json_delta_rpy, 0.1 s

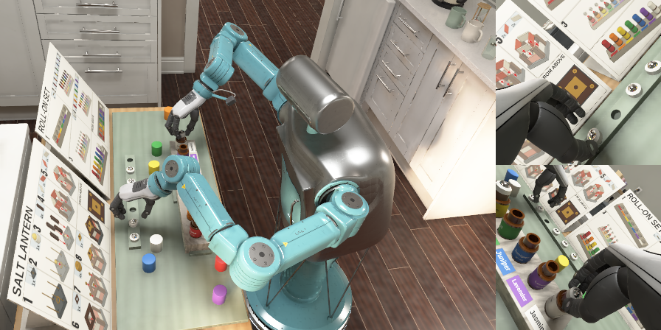R 487 -169 112, 7 2 -100, 94 34 8, 15, tips 15 30 124, 21 60 125, 4 62 125. L 643 93 66, 7 -2 -100, -98 18 -8, 39, tips 15 -20 124, 22 -74 126, 4 -74 126. Base. Camera 641 880 996, -25 -69 -68, -97 22 13

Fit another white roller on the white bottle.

{"right": {"position": {"x": 0.4, "y": 0.7, "z": 6.9}, "grip": 0.00}}
